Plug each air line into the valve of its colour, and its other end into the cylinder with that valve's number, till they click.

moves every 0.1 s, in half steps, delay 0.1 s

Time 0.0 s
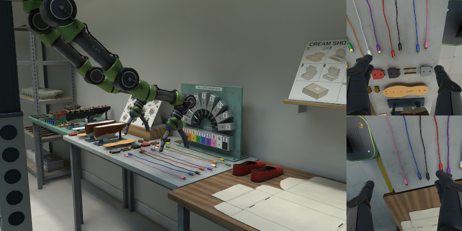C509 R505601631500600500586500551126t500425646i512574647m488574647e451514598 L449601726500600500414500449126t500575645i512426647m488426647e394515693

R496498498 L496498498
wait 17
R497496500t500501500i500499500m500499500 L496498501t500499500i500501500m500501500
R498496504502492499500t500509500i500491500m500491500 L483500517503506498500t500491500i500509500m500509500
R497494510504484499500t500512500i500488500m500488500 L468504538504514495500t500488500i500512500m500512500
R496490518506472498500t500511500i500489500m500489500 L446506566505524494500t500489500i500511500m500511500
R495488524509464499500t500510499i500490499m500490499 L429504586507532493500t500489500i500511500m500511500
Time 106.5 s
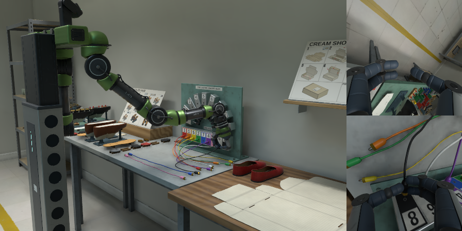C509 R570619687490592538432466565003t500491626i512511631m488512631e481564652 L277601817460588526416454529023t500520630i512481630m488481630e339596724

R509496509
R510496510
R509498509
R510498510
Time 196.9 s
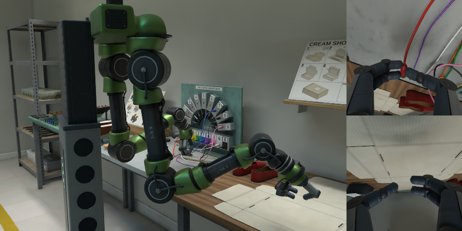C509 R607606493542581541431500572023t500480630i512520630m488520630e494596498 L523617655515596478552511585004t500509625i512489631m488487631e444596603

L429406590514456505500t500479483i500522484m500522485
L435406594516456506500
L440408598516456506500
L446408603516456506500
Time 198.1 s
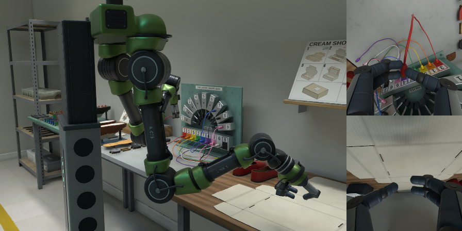C509 R607606493542581540431500572023t500480630i512520630m488520630e494596498 L508575706511599512482490598004t500509625i512489631m488487631e467586634

L564418602516456506500t500482486i500519486m500519487
L566422605516456506500t500480484i500521485m500521486
L563432605516456506500t500479482i500522484m500522484
L557470597515460504500
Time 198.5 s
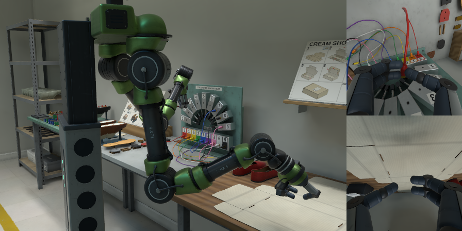C509 R607606493542581540431500572023t500480630i512520630m488520630e494596498 L519563723503598522460481590004t500509625i512489631m488487631e481574647

L545510583514468502500
L530540562510478500500
L518550542
L508542524
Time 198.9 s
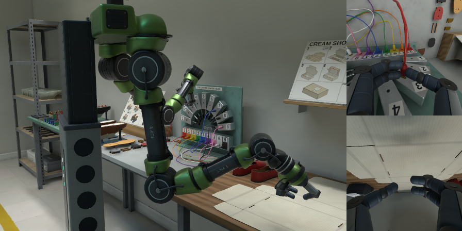C509 R607606493542581540431500572023t500480630i512520630m488520630e494596498 L526565737497596528445475580004t500509625i512489631m488487631e489563654

L504528512t500481486i500520486m500520487
Lt500484489i500517488m500518489
Lt500485490i500516489m500517490
hold
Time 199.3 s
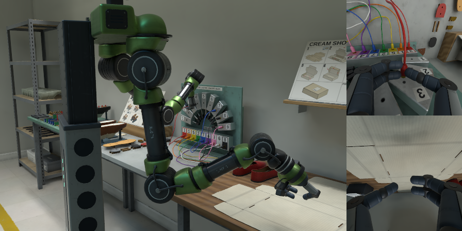C509 R607606493542581540431500572023t500480630i512520630m488520630e494596498 L527568738497596529444475579004t500509625i512489631m488487631e489564653

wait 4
L498496497
hold
hold
hold
L501498502505500494500
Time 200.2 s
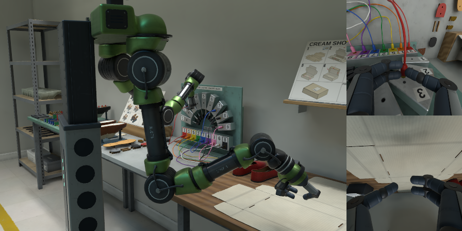C509 R607606493542581540431500572023t500480630i512520630m488520630e494596498 L527568738498596529444475579004t500509625i512489631m488488631e489564653

L505498506509500489500
L506498508509500489500
L509498509
L510498507
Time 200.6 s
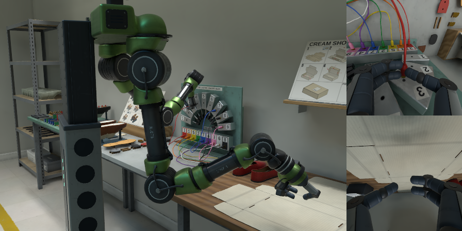C509 R607606493542581540431500572023t500480630i512520630m488520630e494596498 L528568740502595533443475578004t500509625i512489631m488488631e488565653

L511498509
L511498509
L513498511
L513498511
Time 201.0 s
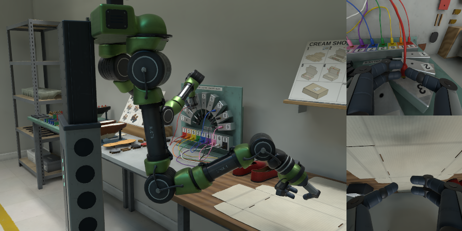C509 R607606493542581540431500572023t500480630i512520630m488520630e494596498 L530568741503594533443475578004t500509625i512489631m488488631e488564653

L514500512t500483487i500518487m500518488
L518500514t500481485i500520486m500520487
L521500515t500479482i500522484m500522484
hold
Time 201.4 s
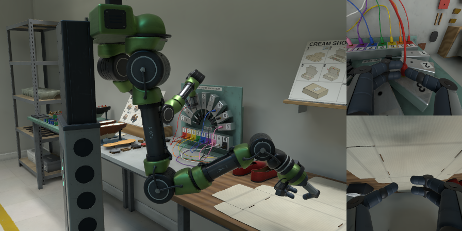C509 R607606493542581541431500572023t500480630i512520630m488520630e494596498 L530568742502594533443475578004t500509625i512489631m488487631e489562654

hold
hold
L510502507
L505502504
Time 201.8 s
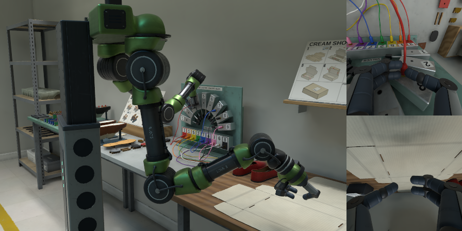C509 R607606493542581541431500572023t500480630i512520630m488520630e494596498 L531568742502594533443474578004t500509625i512489631m488487631e490562655

L499502498
L498502497
hold
hold
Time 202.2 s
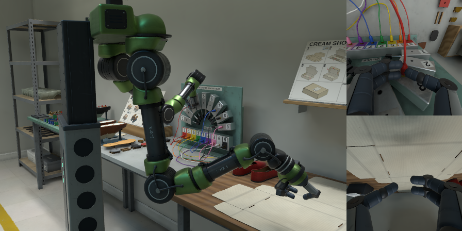C509 R607606493542581540431500572023t500480630i512520630m488520630e494596498 L531568742503594533443474578004t500509625i512489631m488488631e490562654

L502502499
hold
hold
hold
L502500499t500483488i500518489m500518489
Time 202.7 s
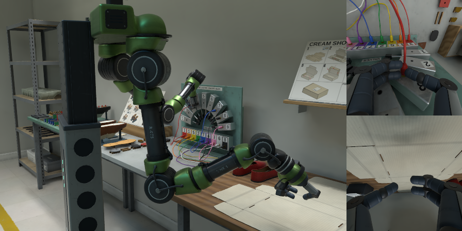C509 R607606493542581540431500572023t500480630i512520630m488520630e494596498 L531568742503594533443474578004t500509625i512489631m488488631e489563654

L500500497t500494496i500507497m500507497
L499498496t500501500i500499500m500499500
Lt500502500i500498500m500498500
L500496497t500503500i500497500m500496500
L500492497t500504500i500496499m500494500
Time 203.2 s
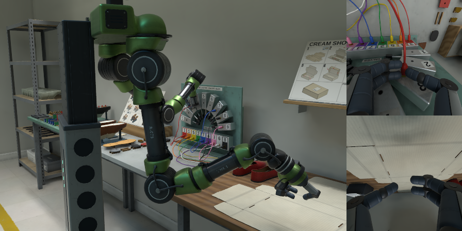C509 R607606493542581540431500572023t500480630i512520630m488520630e494596498 L531568742503594533443474578006t500511625i512487632m488488631e489563654

L500480493t500509502i500493499m500494500
L499464488500502500500t500507503
L490446475500504500500t500505503i500497500m500498500
L480434458497510500500t500502502i500499500
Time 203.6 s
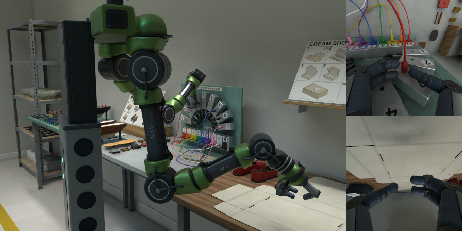C509 R607606493542581540431500572023t500480630i512520630m488520630e494596498 L532566741503594533443474578020t500518627i512482631m488481631e490562654

L473436428494516499500
L470446401492524499500
L473468377492530499500
L479492365490532500500
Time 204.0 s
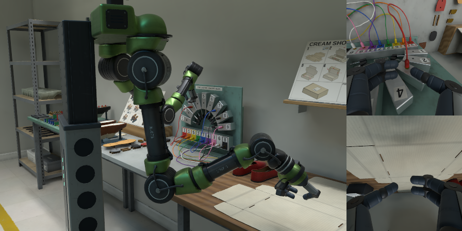C509 R607606493542581540431500572023t500480630i512520630m488520630e494596498 L528556732506595531449476583022t500520629i512481631m488481631e490564653

L486516360489536498500
L491532361487536499500
L499548365487540499500
L504560369487540499500
